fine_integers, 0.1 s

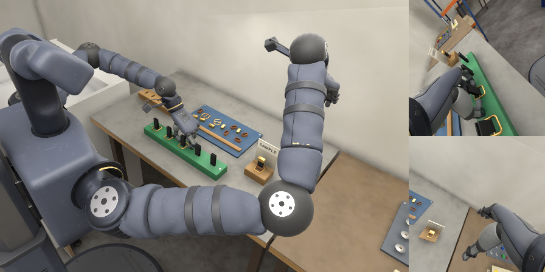R 579 -321 333, 0 0 -100, 100 0 0, 96, tips 15 -12 123, 21 106 124, 4 106 125, -13 107 122, -28 104 102. L 455 27 29, 0 0 -100, -10 100 0, 21, tips 17 -22 107, 17 -71 108, 6 -44 65, -10 -41 58, -22 -41 52. Base. Camera -74 -611 802, 53 54 -66, 73 -68 3
57915,-32061,33313,-22214,-22213,-2,9600,1494,-1204,12306,2112,10566,12424,395,10633,12532,-1255,10669,12163,-2815,10436,10223,45515,2741,2879,1519,-31378,-43,2087,1654,-2165,10709,1668,-7060,10833,629,-4444,6504,-980,-4101,5751,-2183,-4072,5198,0,0,0

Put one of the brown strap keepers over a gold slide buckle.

57915,-32055,33310,-22214,-22214,-1,9600,1492,-1200,12307,2112,10562,12425,393,10631,12533,-1256,10666,12164,-2816,10434,10224,45523,2735,2924,1518,-31376,-49,2117,1666,-2187,10609,1627,-7094,10824,629,-4343,7213,-987,-4065,6235,-2126,-3979,5560,1,0,-1
